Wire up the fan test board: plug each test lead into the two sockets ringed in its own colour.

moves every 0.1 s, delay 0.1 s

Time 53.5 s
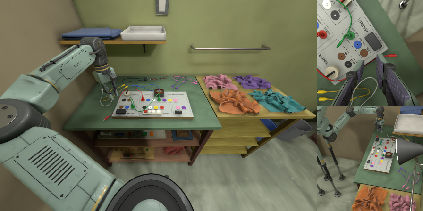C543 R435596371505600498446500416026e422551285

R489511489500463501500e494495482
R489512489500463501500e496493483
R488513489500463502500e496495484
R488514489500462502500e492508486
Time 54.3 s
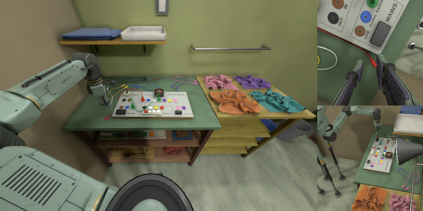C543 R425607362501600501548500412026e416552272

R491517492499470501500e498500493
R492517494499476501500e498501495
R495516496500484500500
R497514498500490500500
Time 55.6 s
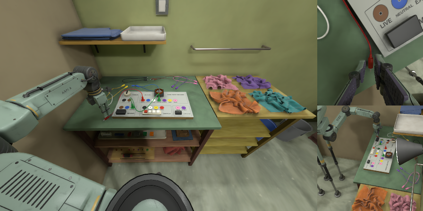C543 R421619358499600500583500444018e414554268

R500506500
R500506500
R500507500
R500506500
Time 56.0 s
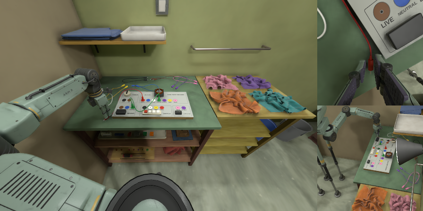C543 R421622358499600500583500444018e414556268

R500506500
R500506500
R500506500
R500506500
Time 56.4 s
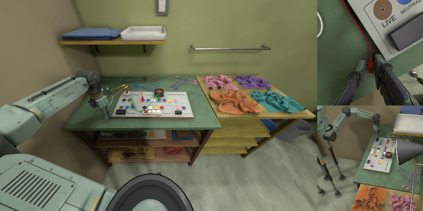C543 R421624358499600500583500444018e414557268

R500506500
R501504500
R501502500
hold
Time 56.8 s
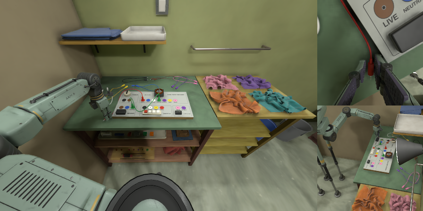C543 R421626358499600500583500444018e413558269

hold
R500500500500500499494
hold
hold
hold
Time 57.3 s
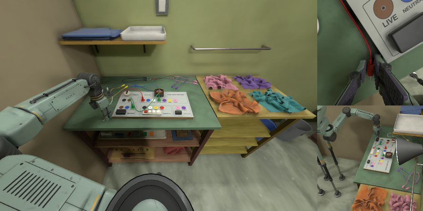C543 R421626358500600500583500444013e413558269

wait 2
R499499500
R500494500e502493499
R500487500
R504478501502503499500
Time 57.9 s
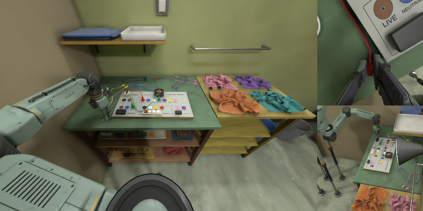C543 R421625358500600500583500444013e414557268

R509469501505507497500
R516460502509513493500
R522454502513518488500e496501480
R530451504514522484500e495507484
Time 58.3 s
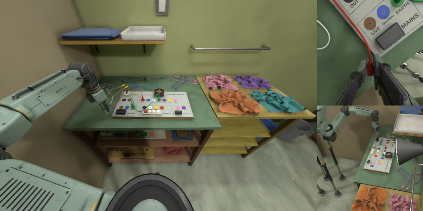C543 R426611359508599509574500433013e414554265

R536452505514523482500e495513493
R545457508514523480500e495519503
R552466511512520479500e496523511
R559477513511516480500e497526517
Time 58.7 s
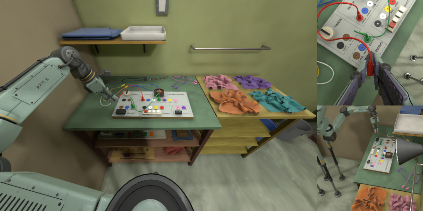C543 R445590362541589522547500412013e411561262

R561488514509511481500e498527518
R562497514507507482500e499528517
R562502514506503483500e500527516
R563509513505501485500
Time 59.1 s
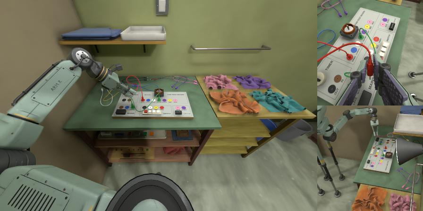C543 R467587367562575524537500407013e411569268

R560513513505500487500
R560519514504499489500e504527518
R557522514504499490500
R553527512503500493500
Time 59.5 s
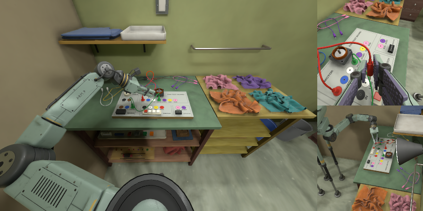C543 R494593374574561529537500407013e412581277

R546531510e508513520
R532535507e506508514
R517536504
R505531502
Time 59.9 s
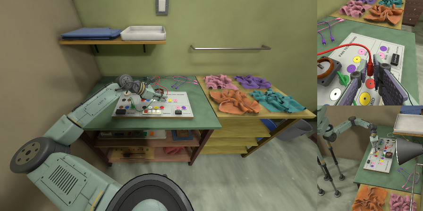C543 R508605377576558530536500407013e415585282

R501522501
R500513500
R500506500
hold
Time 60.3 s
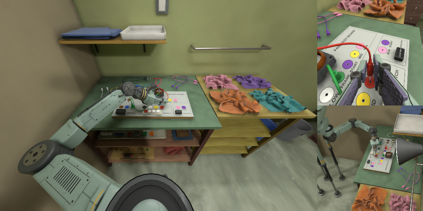C543 R509613377576558530536500407013e415591282

hold
hold
hold
R499502499
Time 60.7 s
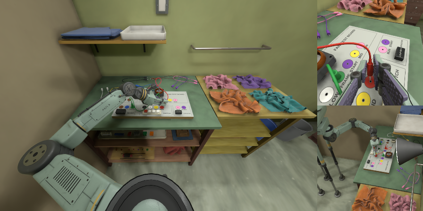C543 R509613377576558530537500407013e415591282

R498505498
R498506498
R499505499
R500503500
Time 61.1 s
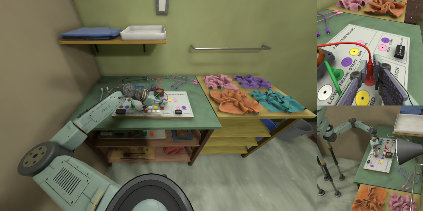C543 R508615376576558530537500407013e415592282

R500502500499500501500
R499501500498500504500
R498499499497500507500
R497498499496500511500
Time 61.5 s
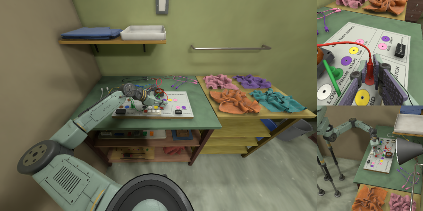C543 R508615376574561529537500407013e415591282

R497498499495500513500
R497499499495500514500e506462512
R497500498495500513500
R497500498495500511500
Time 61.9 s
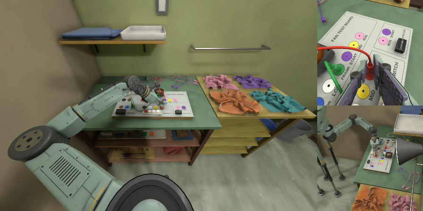C543 R507615376561575524537500407013e417578287

R497501499496500509500
R499501499498500506500
hold
R500500500
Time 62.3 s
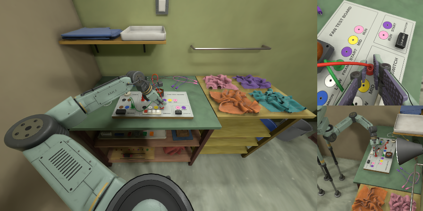C543 R506615375553582521537500407013e419569290

hold
hold
hold
R500501500499500500493
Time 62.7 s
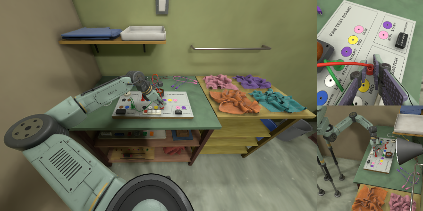C543 R506615375553582521537500407013e419569290

R500501501498500499493
R500502501498500499493
R500504500
R500506500
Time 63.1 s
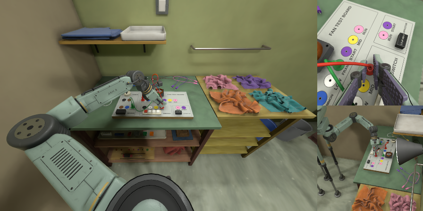C543 R506615376554582519537498407012e420569291

R500508500
R500509500
R500509500
R500511500
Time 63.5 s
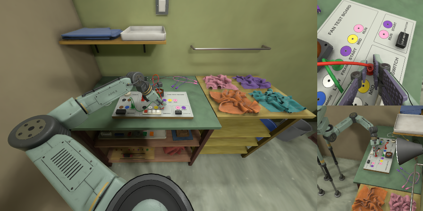C543 R506616376554582520537498407012e419571291

R500513500
R500514500
R500513500
R500516500
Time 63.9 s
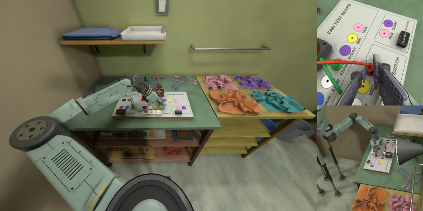C543 R506618376554582520537498407012e419572291

R500518500
R500520500
R500502501500500500500
R500502501499500501500
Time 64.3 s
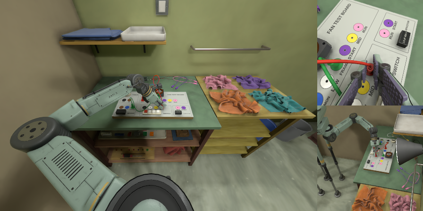C543 R506618376555581520537498407012e419573291

hold
hold
hold
hold
R499501500500500501514
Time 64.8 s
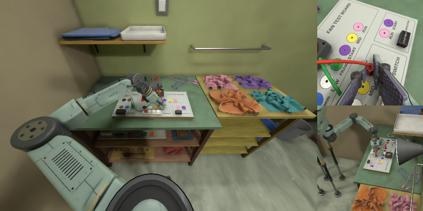C543 R506618376554582520537498407012e419572291

R499499500
hold
R500497500
R496493498
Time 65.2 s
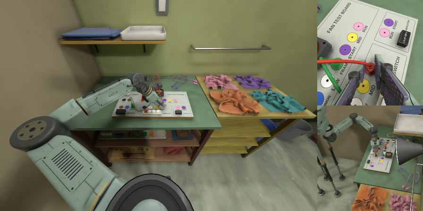C543 R506618376554582519537498407022e419572291

R491486496500500499500
R484478493501500496500
R479469489503500493500e487501473
R478461479504500492500
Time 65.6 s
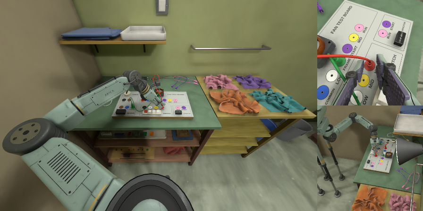C543 R502612374555581520537498407026e417571287

R481455469503500494500
R484455462501500499500
R486457459499501503500
R488465462499501505500e497477471
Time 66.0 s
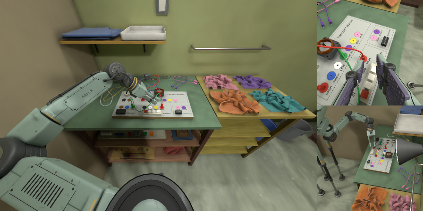C543 R493592360560576524537499407026e411567269

R488474468499500504500e499481475
R490482476e499489480
R493488484499500501500
R497495492
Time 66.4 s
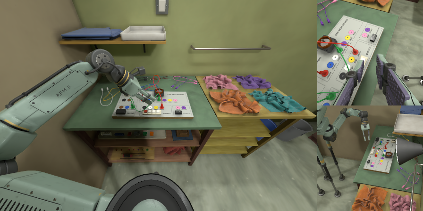C543 R489583349557579524538501407026e411562260

hold
R500500500
hold
hold
B505496498
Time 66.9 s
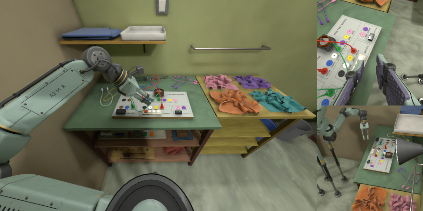C543 R488581347557579523537500407026e411562259

B513489494
B523481489
B531474485
B539467482
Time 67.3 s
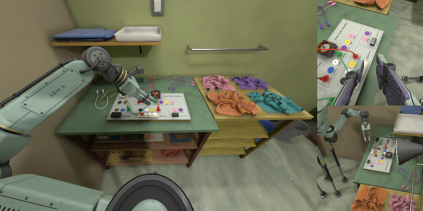C543 R488581347557579523537500407026e411562259

B544462479
B548459477
B549458476
B549459477
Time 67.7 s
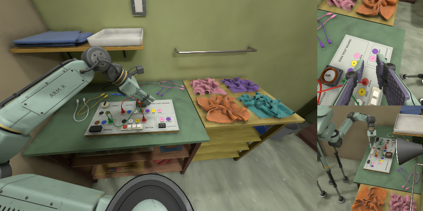C543 R488581347557579523537500407026e408562255

B546461478
B543464479
B536469482
B528476487
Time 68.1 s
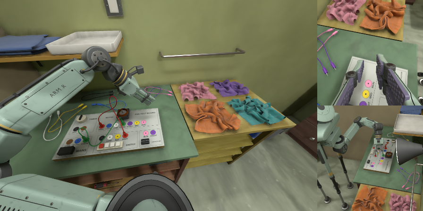C544 R488582347556580522537500407026e410562258

B520483491
B510492495
hold
hold
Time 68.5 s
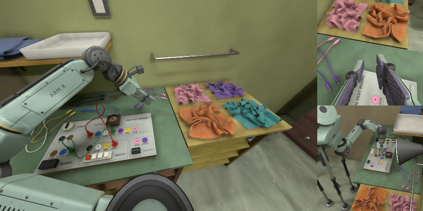C544 R488582347556579523537500407026e410562258

hold
hold
hold
R501499501
R504496504
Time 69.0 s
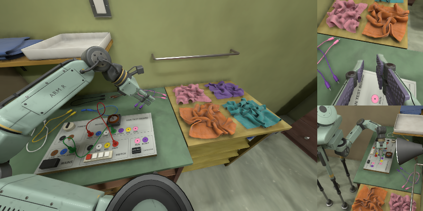C543 R488581347557579523537500407026e411562259

R510494509
R521497515499500504500
R530503521497500508500
R540509528494500514500
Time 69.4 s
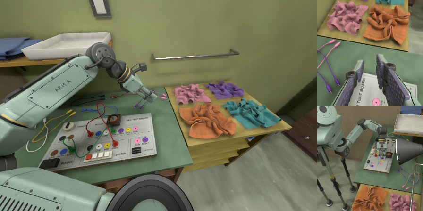C543 R494580352554581522537500407026e414555269

R544514532493502517500
R540516533495512518500e543481571
R530516531497524515500e541502569
R520515527499532511500
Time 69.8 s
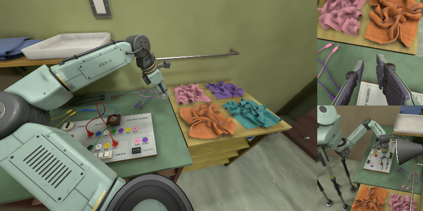C543 R510585365535593509526500403026e431547297

R513513521500535507500
R509511518501538505500
R506511516501538504500e526513530
R504510515502537503500e525509525
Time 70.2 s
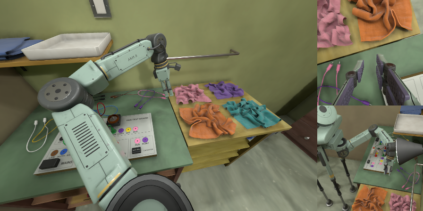C543 R515591373526596493476500403026e442553313

R504509514502537502500e525505521
R503509513501537501500e524506519
R502509513501538500500e525508519
R501509512501537500500e523510517
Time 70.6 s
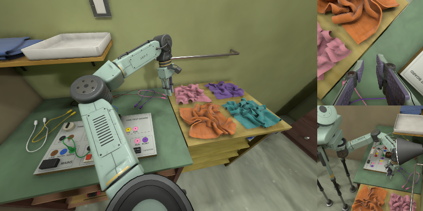C543 R517594379519597483434500425026e450555320

R501509512501537500500e525506516
R501508512500538500500e526499513
R500509512500538500500e525494510
R499508512501538500500e523492508
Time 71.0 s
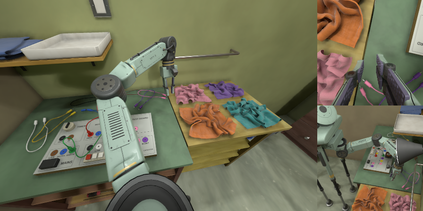C543 R517598384506597475403500476026e463557327

R499508511501538500500e520497507
R498508511501538500500e517502507
R498509511501537500500e514504506
R498510510501537500500e511505506
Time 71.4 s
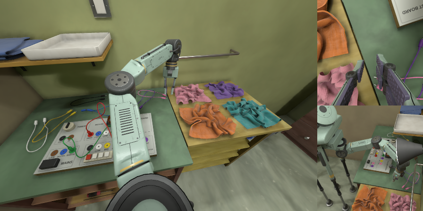C543 R517601388495597476403501523026e469556330

R498509510501538500500e508503504
R497509511501538500500e504503502
R496509511501538501500e502501501
R496510510500538500500e499501500
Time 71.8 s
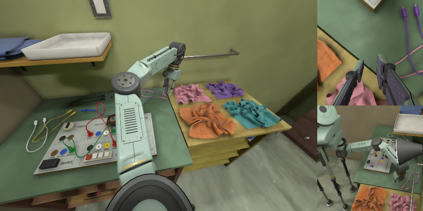C543 R515605393482597483432500574026e473558331

R496510510500538500500
R494510510500537500500
R495510511501537500500
R494511511500536500500e489503497
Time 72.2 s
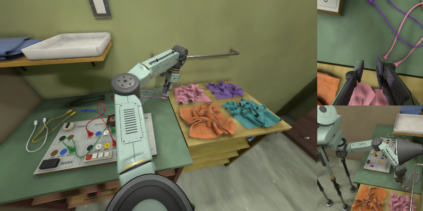C543 R514609397476597493474500597026e471559331

R494513512500534500500e490501497
R494514513500529500500
R495515513500522499500
R497516511500513500500
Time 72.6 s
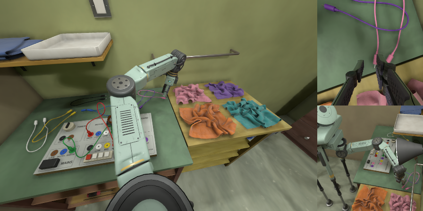C543 R511614402476597505521501598026e468561330

R498515508501504500500
R500509504
hold
hold
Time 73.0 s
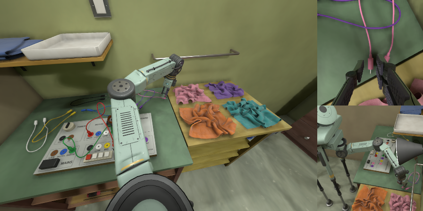C543 R510620405477597508532500595026e467564331

hold
hold
R500500500500500500494
R498502500499500498500
R496503501499500497500
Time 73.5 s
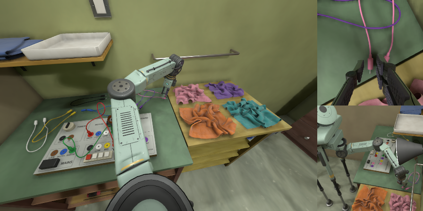C543 R510620405478597508532500595022e467564331

R495503502499500496500
R496504502499500496500
R497505502499499497500
R498505501499499498500
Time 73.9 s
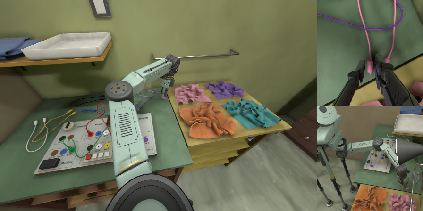C543 R508621406482598506532500595020e465566330

R498505501499500498500
R498505501499500498500
R498506501
R500506500
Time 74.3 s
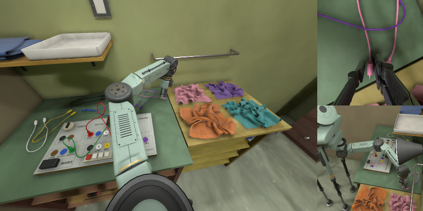C543 R508624407485599505531500595020e464568330

R500505500
hold
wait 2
R500500500500500500492
hold
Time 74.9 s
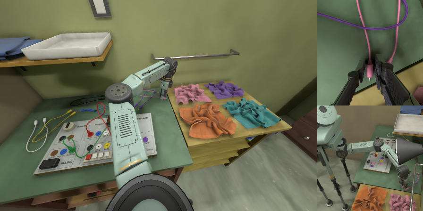C543 R508625407485599505531500595020e464569330

hold
hold
R500500500500500500497
R500499500
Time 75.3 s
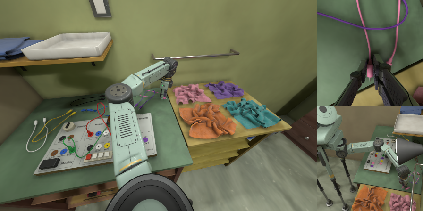C543 R508625407485599505531500595013e464569330

R500495500
R500487500500500500496
R500480497502503504508e501485498
R501477493504507510500e502477496
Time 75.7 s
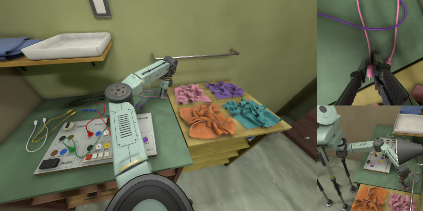C543 R508623407485599505531500595013e464568330

R501478486507514516500
R500483479509521519500
R498489474511527518500
R496493471511530515500
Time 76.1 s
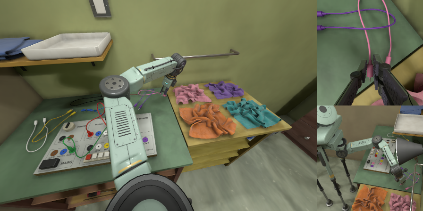C543 R508614400466591522553499585013e459556325

R495496470511532513500
R494497471511531510500e459497472
R494497474511529508500e459503471
R494497478509524506500
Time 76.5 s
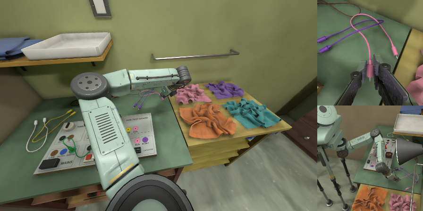C543 R506612389466580549582500558013e448553317

R495497483507518504500
R496498487505513502500
R498500492503508501500
R499501497
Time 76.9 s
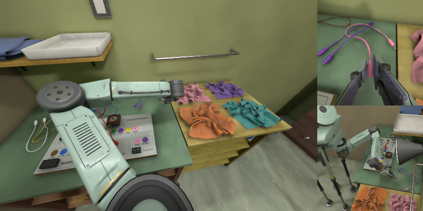C543 R504611382477572566595500532013e435553306

hold
hold
hold
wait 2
B498497502
